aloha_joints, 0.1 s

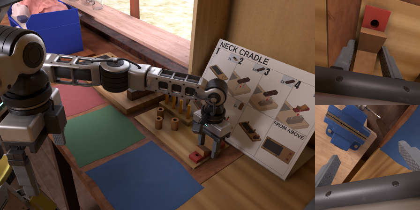R joints 140 46 -100 117 -48 98 -109, 302 -159 1155, 0 0 -100, 0 100 0, 110. L joints 88 3 -94 16 -86 87 -124, 634 173 909, 0 0 -100, -68 73 0, 46. Torso joints 391. Base. Camera 520 -501 1517, -6 83 -56, 100 8 1
[1.535, 0.051, -1.648, 0.276, -1.505, 1.512, -2.170, 0.42, 2.440, 0.799, -1.751, 2.041, -0.832, 1.708, -1.904, 1.00, 0.391, 0.000, 0.000, 0.000]

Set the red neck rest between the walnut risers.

[1.531, 0.027, -1.647, 0.226, -1.504, 1.512, -2.196, 0.42, 2.440, 0.798, -1.751, 2.039, -0.833, 1.707, -1.905, 1.00, 0.391, 0.000, 0.000, 0.000]
